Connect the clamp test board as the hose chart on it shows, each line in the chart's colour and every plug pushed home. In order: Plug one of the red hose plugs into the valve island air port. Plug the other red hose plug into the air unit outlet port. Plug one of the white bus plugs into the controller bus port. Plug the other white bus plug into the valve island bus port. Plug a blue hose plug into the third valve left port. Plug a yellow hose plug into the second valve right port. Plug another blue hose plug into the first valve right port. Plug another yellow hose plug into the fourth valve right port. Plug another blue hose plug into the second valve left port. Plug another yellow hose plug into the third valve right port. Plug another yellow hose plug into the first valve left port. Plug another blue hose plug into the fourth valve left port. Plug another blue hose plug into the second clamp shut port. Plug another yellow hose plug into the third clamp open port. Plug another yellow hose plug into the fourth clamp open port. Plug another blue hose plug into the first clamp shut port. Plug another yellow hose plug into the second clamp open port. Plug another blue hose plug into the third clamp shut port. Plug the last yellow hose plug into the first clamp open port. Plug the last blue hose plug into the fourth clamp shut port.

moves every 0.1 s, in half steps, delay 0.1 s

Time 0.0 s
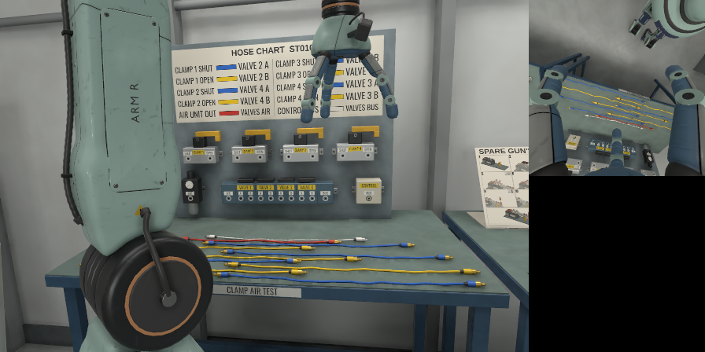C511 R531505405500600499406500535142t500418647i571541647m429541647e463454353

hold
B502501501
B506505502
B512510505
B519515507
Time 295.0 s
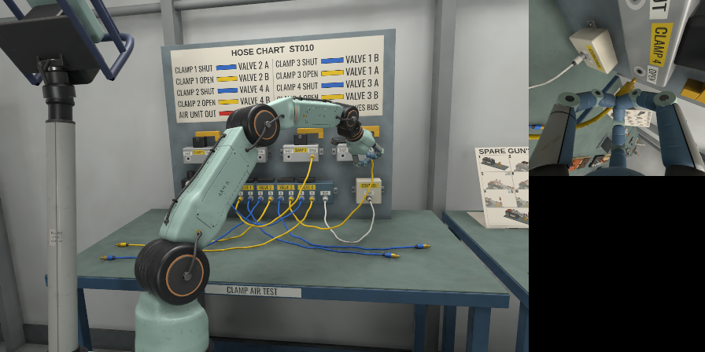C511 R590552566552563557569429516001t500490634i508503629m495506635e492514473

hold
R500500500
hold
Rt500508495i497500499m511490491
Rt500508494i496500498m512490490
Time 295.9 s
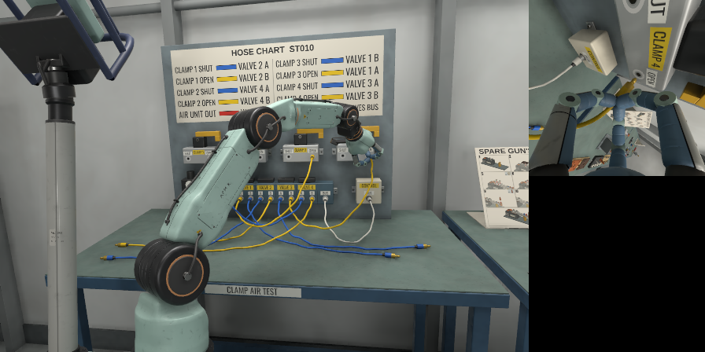C511 R590552567552565556569430517001t500491634i508503630m495507636e493516474

R501500510
R501500510
R501498510
R498496511
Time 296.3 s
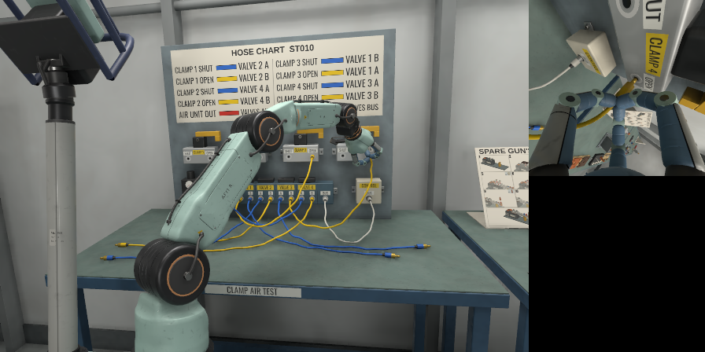C511 R591552569553565555569430517001t500491634i508503630m495507635e494518476

R496496510i497500499m511490491
R496500510503498499500t500509494i496499498m513489490
R499502513506496499500t500510493i495499497m514488488
R500502514507496500500t500511492i494498495m516488486
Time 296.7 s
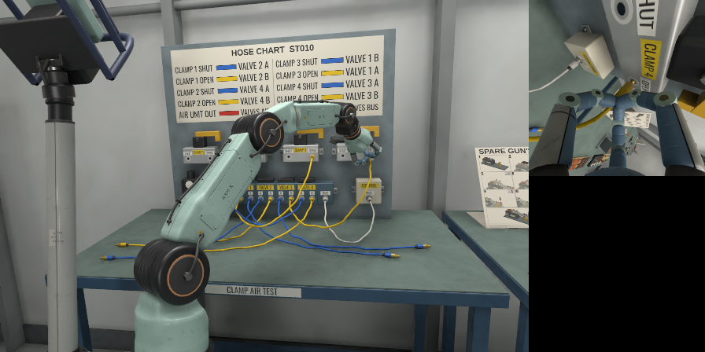C511 R590551571552564556569429517001t500490634i508503630m495507636e494519477

R502504515i493498495m517487485
R500504519t500513491i492497494m518486484
R502504520
R503504518
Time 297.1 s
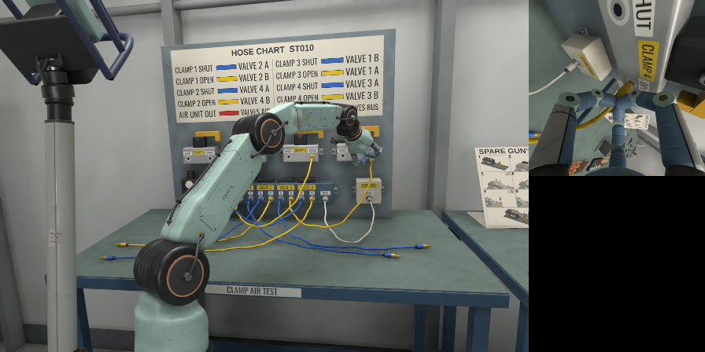C511 R591552571552563558568429516001t500490634i507502629m494506636e495519477

R500504519
R495502520
hold
R499504521
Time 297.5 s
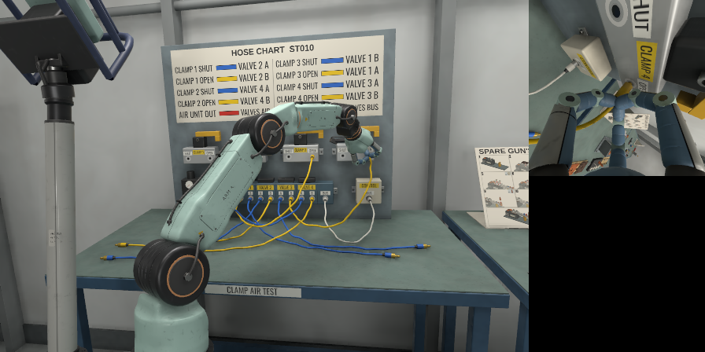C511 R590551572552563558568429516001t500490634i507502629m494506636e495520477

R503508518
R502506520
R501508524
R501508529
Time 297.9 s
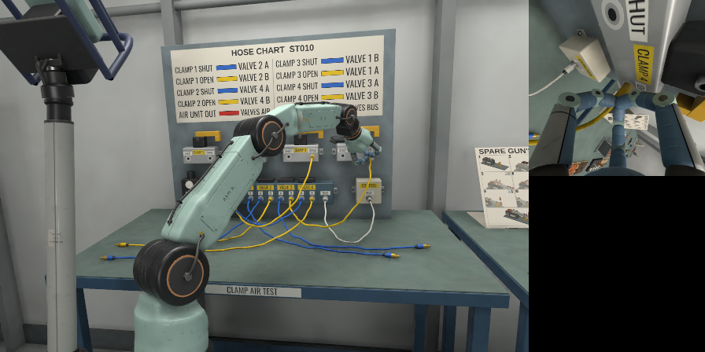C511 R591551573552563558568429516001t500490634i507502629m494507635e496521478

R502508532
R502506508500500500500
R499508506
R499508509500498500500
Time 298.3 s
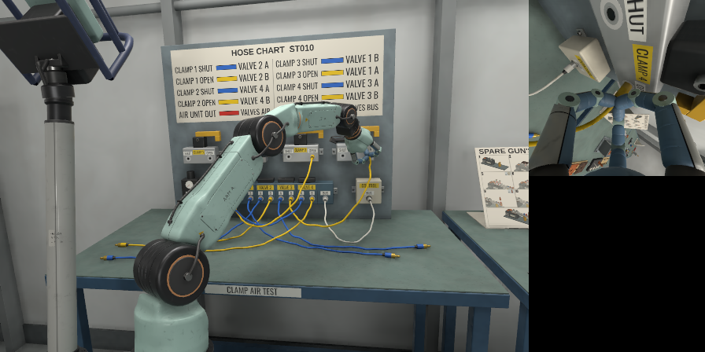C511 R591551573552563558568429516001t500490634i507502629m494507635e495521478

hold
hold
hold
R497506505
R496506500
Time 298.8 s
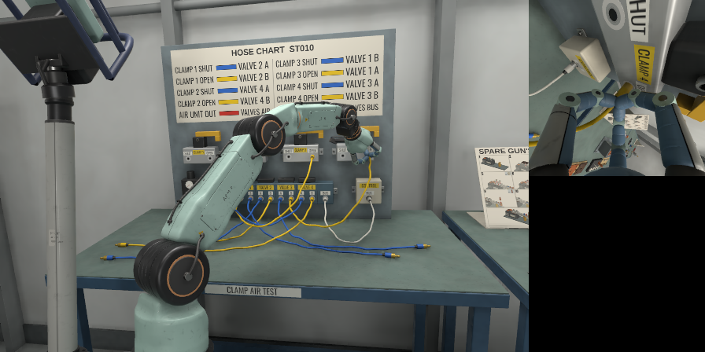C511 R590551573552563558568429516001t500491634i507502629m495507635e495520478

R498504496
R499502494
Rt500512491i492497494m518485483
R498502496i491497494
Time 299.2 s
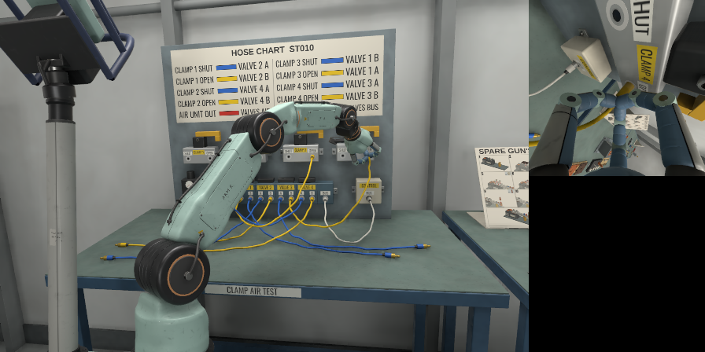C511 R590552572552563558568429516000t500492634i507502629m496508636e494519477

hold
Rm517484483
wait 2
R500502500t500510492i492497495m516487485
Rt500502495i499501498m506493491
R499500497t500493499i506505502m494500496
R499500494t500490500i508506503m489503497
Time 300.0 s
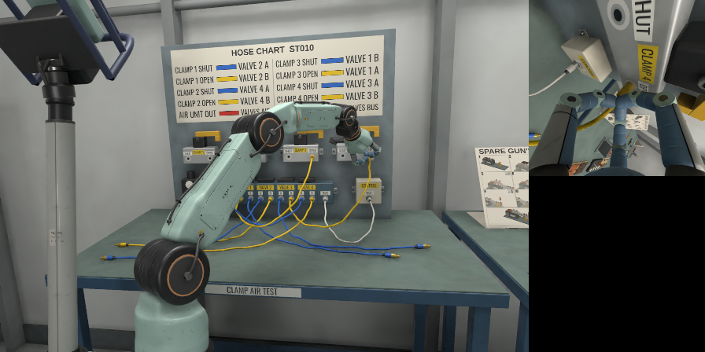C511 R590552572552563558568429516001t500492634i507503629m496508636e494519477

R497500489t500490500m488503498
R499496487t500495500m490501500
R499490487t500496499i504503501m494500500
R498486485
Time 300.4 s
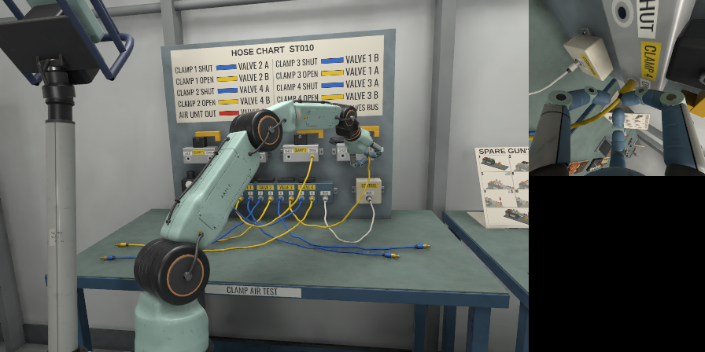C511 R590551570552563558568429516019t500482633i515508632m485511632e493517475

R495470474t500499500m499500500
R494456464500498500500
R495458459497492501500
R491462457494484501500
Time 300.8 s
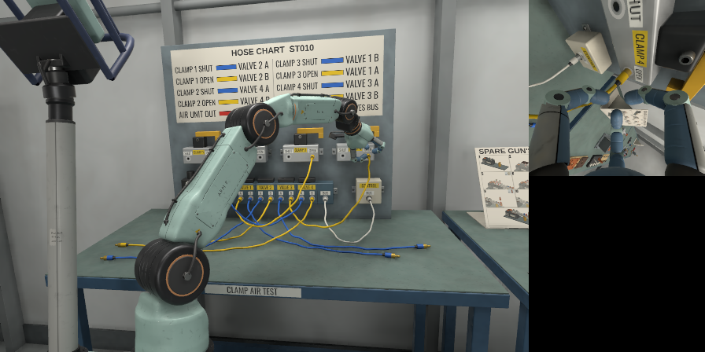C511 R589545565551563559568429517024t500480633i517510633m482510632e491513472

R476460447492476505500
R457458440490468505500
R432466446488464504500
R414484460487464506500
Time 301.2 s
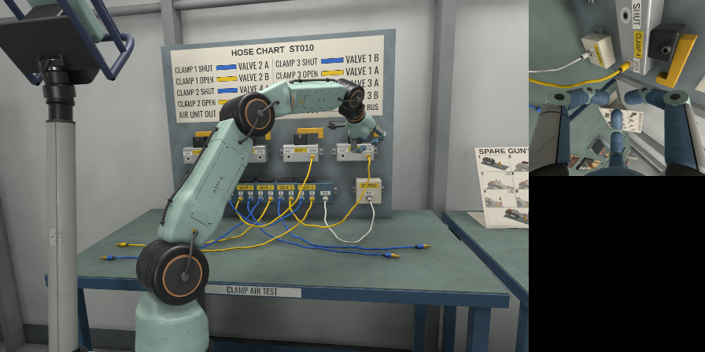C511 R583537554539567563566432532024t500480633i517510633m482510632e488507464

R402496472487464506500
R399504477487464506500
R398506479487464506500
R398506479487464506500
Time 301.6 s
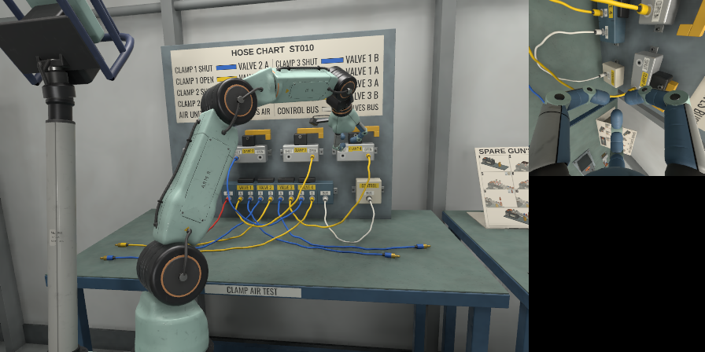C511 R562535547520574565556437554024t500480633i517510633m482510632e478499458

R397504480488464509500
R397506480486464508500
R398506481487464506500
R398506479487464506500
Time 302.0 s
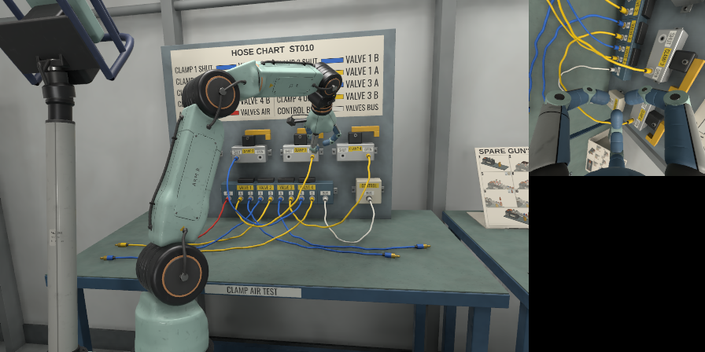C511 R538536543500580561542445572024t500480633i517510633m482510632e469495454

R398506479487464506500
R397506480487464506500
R396506482487462506500
R394506481486462508500
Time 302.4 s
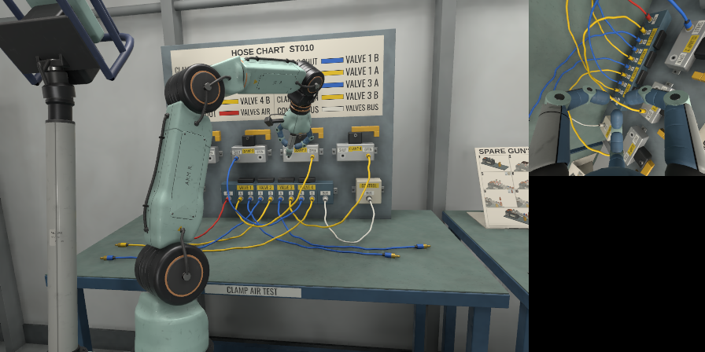C511 R515537539482584551523453585024t500480633i517510633m482510632e461492450

R397506480486464508500
R397506480487464506500
R395508479487464506500
R394508481487464506500
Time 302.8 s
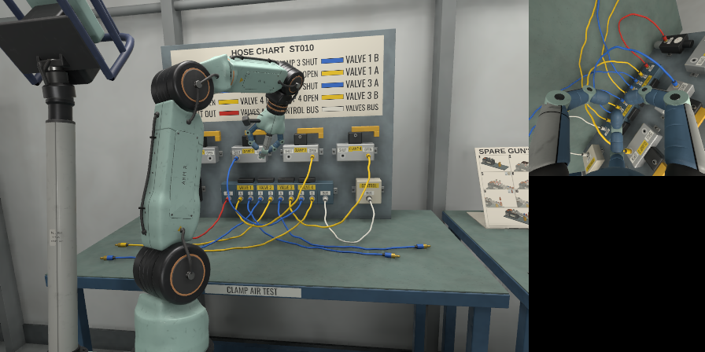C511 R492538534466587536500462592024t500480633i517510633m482510632e456491447

R396510482487464506500
R397514483487464506500
R396518482489464507500
R396522482489466507500
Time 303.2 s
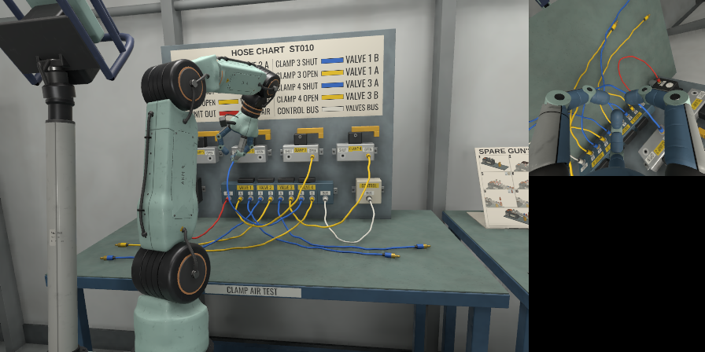C511 R469541530455588518476469592024t500480633i517510633m482510632e453490445

R396526485490472505500
R398532486492480505500
R398534486496488502500
R399536484
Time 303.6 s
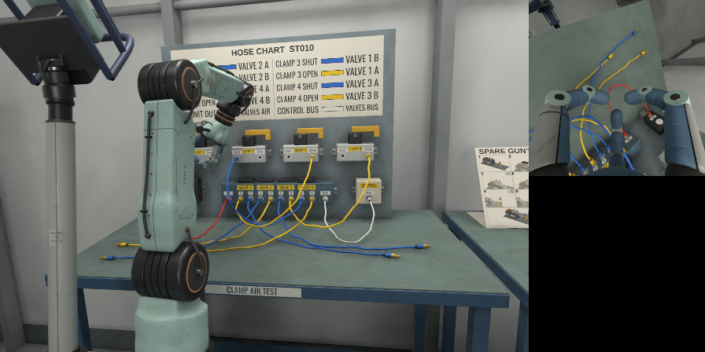C511 R446546527450587502459474587024t500480633i517510633m482510632e451490443

R399538484
R401538485499500502500
R399538484
R401538485
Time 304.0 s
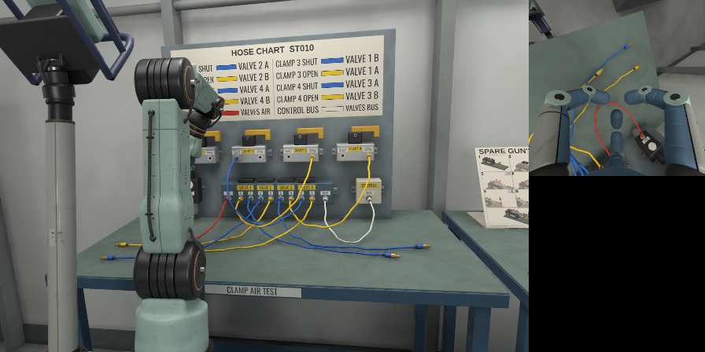C511 R424554524450587500456475587024t500480633i517510633m482510632e451489438

R399538484
R399538484
R402544484
R408552485
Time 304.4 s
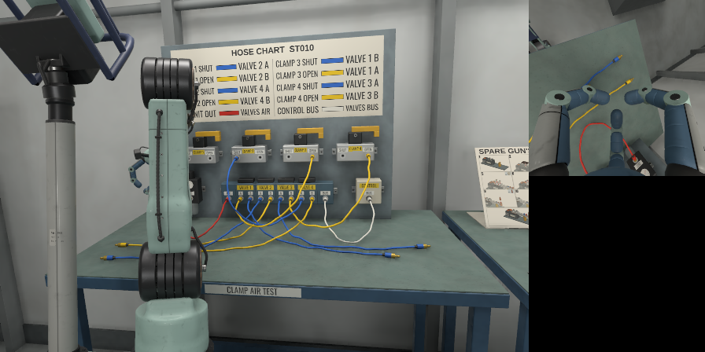C511 R403562521450587500456475586024t500480633i517510633m482510632e452489439

R418564489
R430578492
R450592493
R470600495
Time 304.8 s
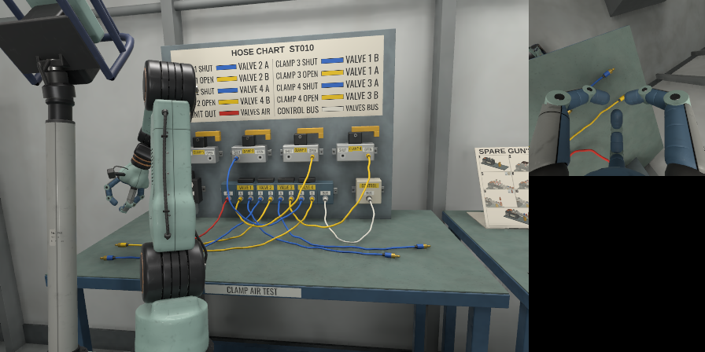C511 R385576519450587500456475586024t500480633i517510633m482510632e450490446

R482604498
R490598501500502500500
R496582500
R496560500
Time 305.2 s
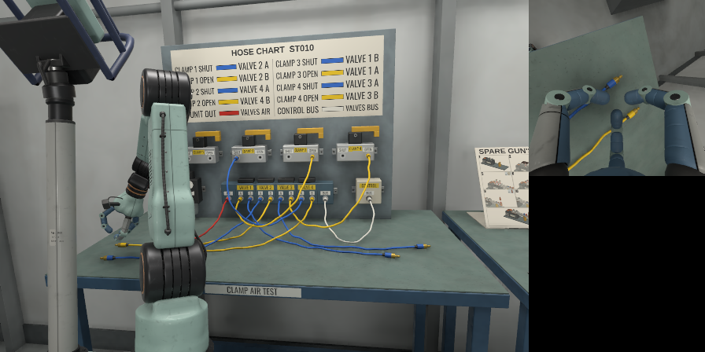C511 R380598518450586500457475587024t500480633i517510633m482510632e445493456

R496538500
R496522500
R498512499
hold
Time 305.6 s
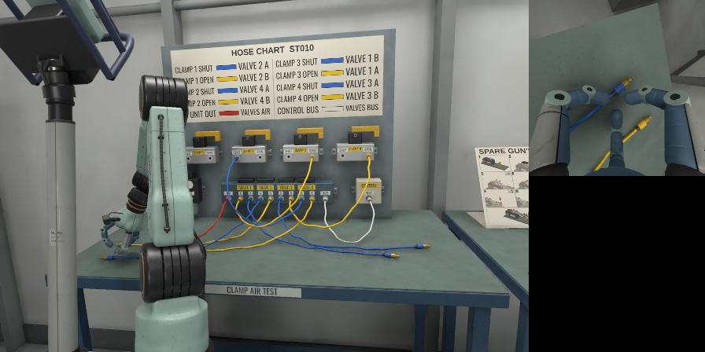C511 R379607518450586500457475587024t500480633i517510633m482510632e442496462

hold
hold
R499502502
R497506501
R494510501
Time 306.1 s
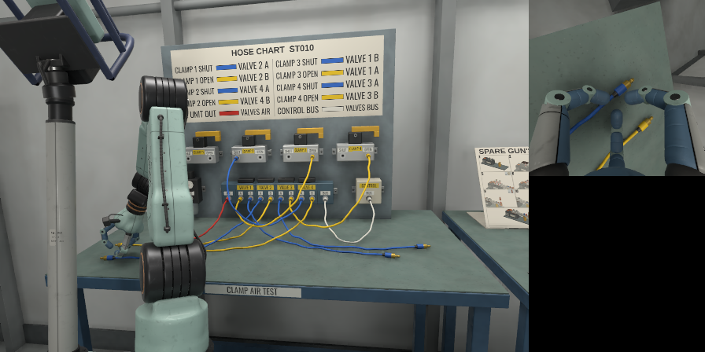C511 R379608518450586500457475587024t500480633i517510633m482510632e442496462

R494510501
R494510501
R494510501
R494510501
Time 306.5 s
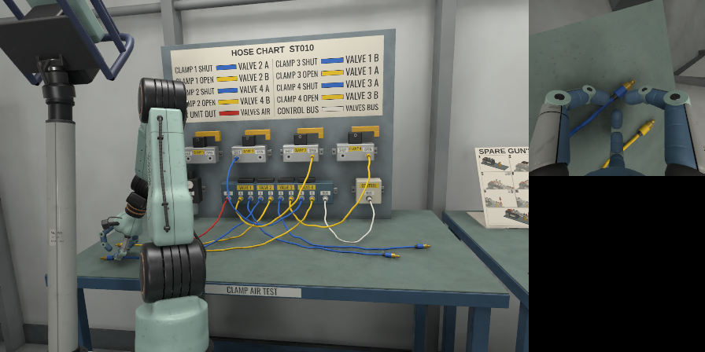C511 R377611519450586500457475587024t500480633i517510633m482510632e441497464

R494510501501500498500
R494510501
R497508501
R500508500
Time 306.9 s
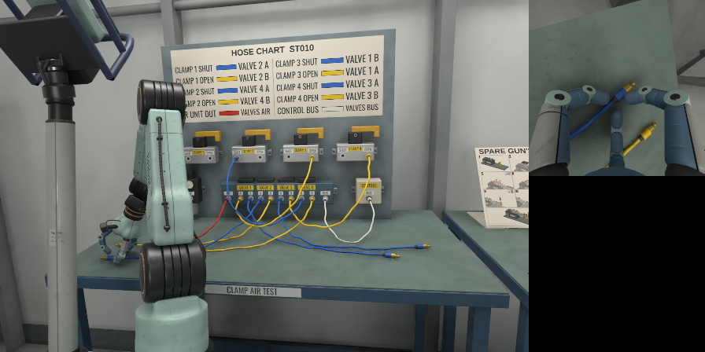C511 R376613519450587500457475587024t500480633i517510633m482510632e439498466

R500508500
R500508500
R500508500
R500500500
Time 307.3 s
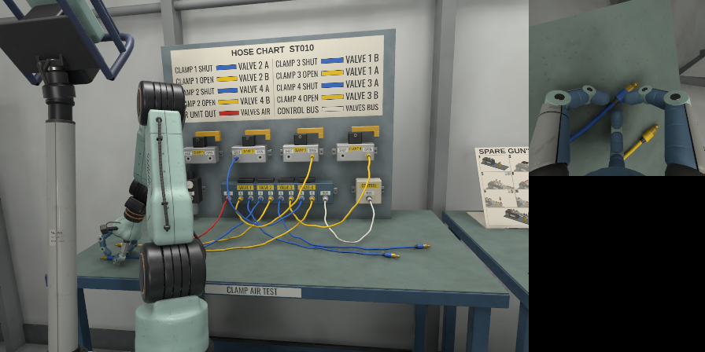C511 R376614519450587500457475587024t500481632i518510632m483510632e439498467

hold
Ri499499500
hold
hold
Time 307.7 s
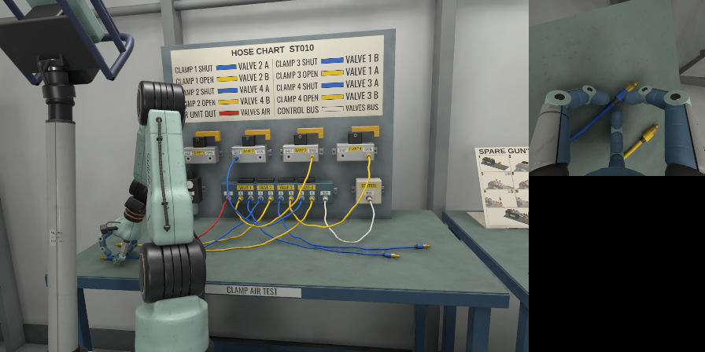C511 R376614519450587500457475587024t500480632i518510633m483510632e439498467

hold
R500506500t500505500i496498500m504498500
R500512500
R500512500m504498500
